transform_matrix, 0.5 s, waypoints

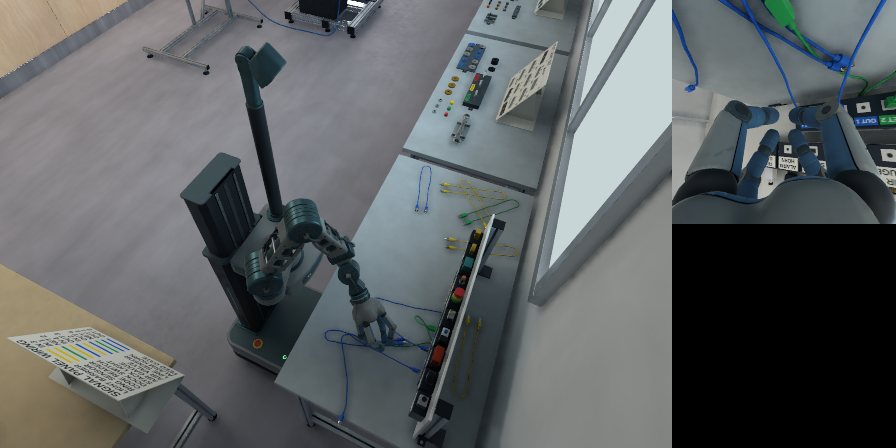R 514 -139 111, 65 -40 -64, 76 37 54, 25, tips 0 -22 157, 22 0 157, 0 22 157, -22 0 157. Base. Camera 589 -611 1385, -27 53 -81, 90 44 -1
matrix: -0.022 0.757 0.654 0.514 0.837 0.371 -0.402 -0.139 -0.546 0.538 -0.642 0.111; gripper: 0.025; thumb: 0.000 -0.022 0.157; index: 0.022 0.000 0.157; middle: 0.000 0.022 0.157; ring: -0.022 0.000 0.157
base: 0.000 0.000 0.000

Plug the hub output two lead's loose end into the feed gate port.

matrix: -0.462 0.422 0.780 0.578 0.692 0.721 0.020 0.038 -0.554 0.549 -0.625 0.091; thumb: 0.000 -0.023 0.157
